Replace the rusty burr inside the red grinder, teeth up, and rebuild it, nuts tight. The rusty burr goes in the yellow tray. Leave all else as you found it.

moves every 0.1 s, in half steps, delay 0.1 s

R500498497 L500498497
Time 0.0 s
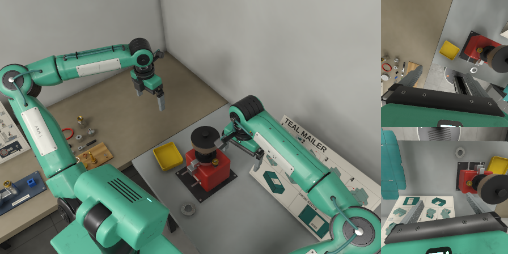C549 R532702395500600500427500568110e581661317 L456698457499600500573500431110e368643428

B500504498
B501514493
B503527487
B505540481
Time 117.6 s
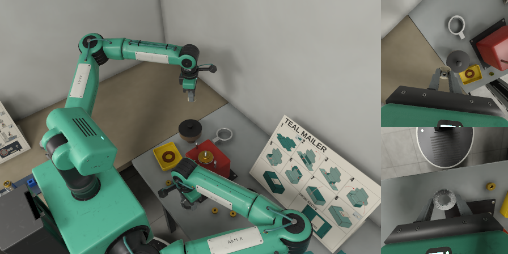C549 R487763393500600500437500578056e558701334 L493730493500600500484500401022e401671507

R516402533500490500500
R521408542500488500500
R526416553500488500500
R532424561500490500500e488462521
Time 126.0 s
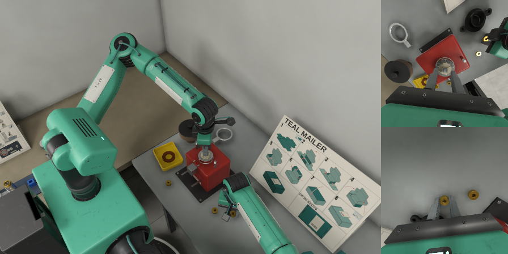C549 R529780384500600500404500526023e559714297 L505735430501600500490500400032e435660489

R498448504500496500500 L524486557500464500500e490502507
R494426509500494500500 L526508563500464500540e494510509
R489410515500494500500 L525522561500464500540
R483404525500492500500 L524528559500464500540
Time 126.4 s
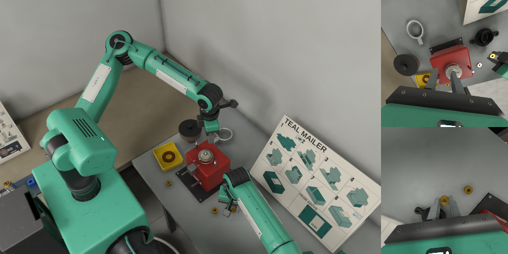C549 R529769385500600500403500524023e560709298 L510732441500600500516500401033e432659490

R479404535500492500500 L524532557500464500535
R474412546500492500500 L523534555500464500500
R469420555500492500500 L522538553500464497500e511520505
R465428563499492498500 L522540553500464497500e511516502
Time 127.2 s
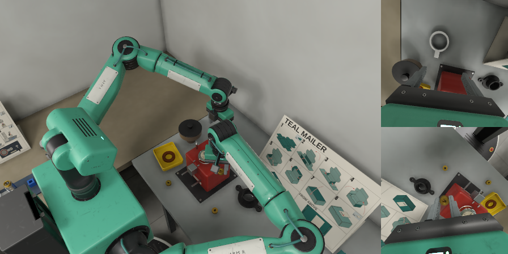C549 R516735410500600499401500511023e558690332 L521750466500600500568500427090e436670493

R453488582502492499500 L519548543500464500500e520530500
R457504576502492499500 L520552540499464498500
R470516554 L516556535502464499500
R484520529501496502500 L515556531502464499500
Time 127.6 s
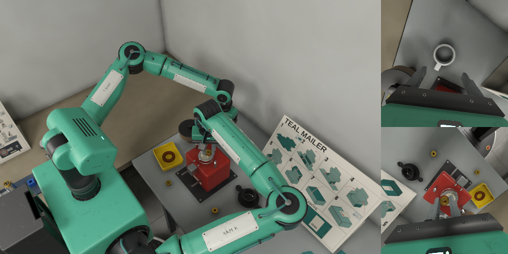C549 R507733426501600499400501506023e553689347 L525760475500600499584500445090e439674494

R493514508 L510548520500470500500
R499506498 L504538509500478500500
L501520502502488499500e514512495
Le508500494
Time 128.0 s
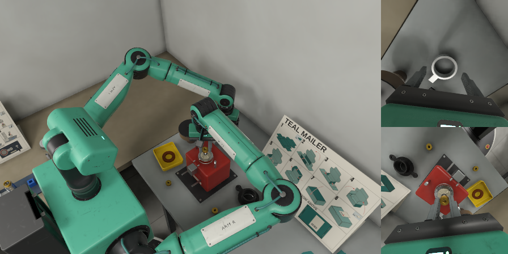C549 R505736430500600499400500504023e552691351 L528771480500600499594500466090e442681494

L499498498
hold
R499498498
hold
L498496497
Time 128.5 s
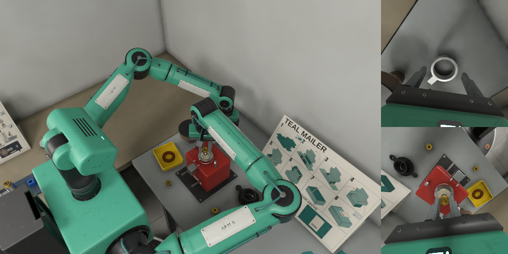C549 R505736430500600499400500504023e552691351 L528772480500600500594500467090e442680493

R499498496 L499496496
hold
hold
hold
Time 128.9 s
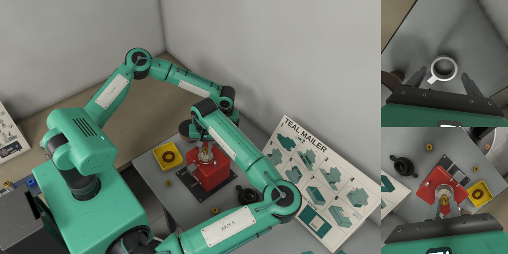C549 R505736429500600499400500504023e552691350 L528772480500600500594500467090e442680493

R499498498502486499500e500500500
R499500498502470499500
R499506498500464500500
R499514498500466500500
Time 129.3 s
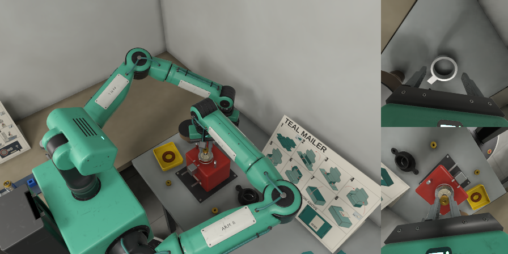C549 R505737429500600500400500490023e552691350 L528772480500600500594500467090e442680493

R499514498500466500500
R499512498500474500500
R498506497502524499500
R498506497502578499500e499490498
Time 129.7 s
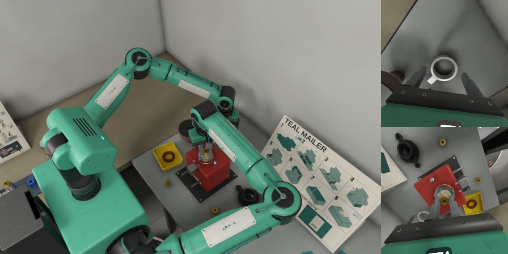C549 R505739430501600500402501479023e552693350 L528772480500600500594500467090e443680493

R498506497500606500500
R498506497500610500500
R498506497500612500500
R498506497500612500500
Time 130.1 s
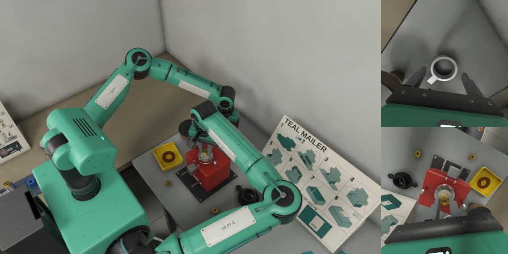C549 R505739430501600500417500555023e552690350 L528772480500600500594500467090e443680493

R498506497500612500500e497486500
R498506497500612500500
R498506497500612500500
R496506498500614500500
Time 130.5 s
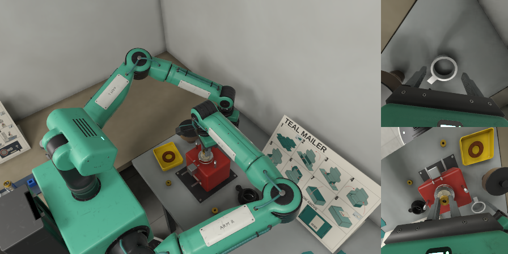C549 R505739429501600500474500597023e552687349 L528772480500600500594500467090e443680493

R496506498500612500500e497486500
R496506498502612499500
R497506500502614499500
R497506500500614500500e496482498
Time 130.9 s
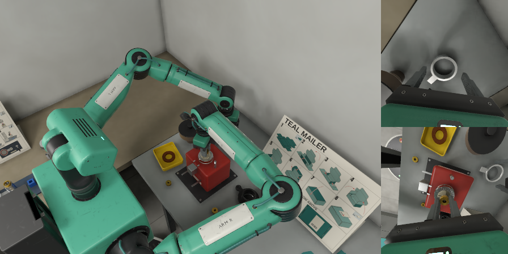C549 R505739429501600500554499584023e551683349 L528772480500600500594500467090e443680493

R497506500500612500500
R497506500502612499500
R497506500502612499500
R497506500500612500500e494480499
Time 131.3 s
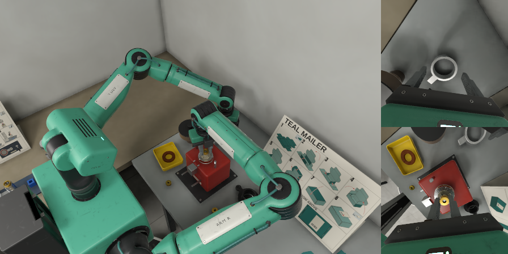C549 R505739429500600500598500517023e550678348 L528772480500600500594500467090e443681493

R498506501500614500500
R500506500502612499500
R500506500502612499500
R500506500500612500500e488472501
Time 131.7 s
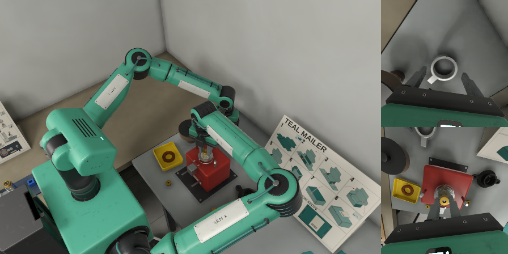C549 R505739429500600500573500432023e548672348 L528772480500600500594500467090e443680493

R500506500500614500500
R500506500500612500500
R502506499500612500500
R502506499499612498500
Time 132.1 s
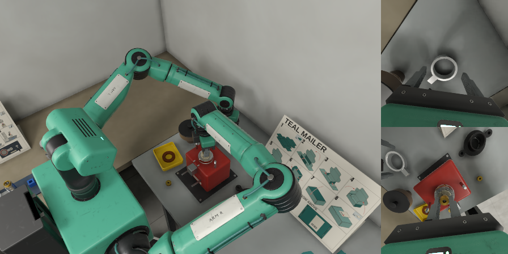C549 R505739429500600500509500400023e546666348 L528772480500600500594500467090e443681493

R500506497499614498500
R500504497500606500500
R500498497500566500500
R500492497499526498500
